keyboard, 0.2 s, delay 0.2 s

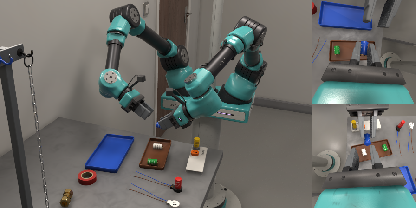R -21 577 1222, 78 53 -35, -29 -18 -94, 32. L 43 599 1183, -77 58 25, 32 1 95, 20. Camera 1574, 1 40 91, 100 -2 0

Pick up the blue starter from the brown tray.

R> d2 f1 s1 L> r4 w2 x20
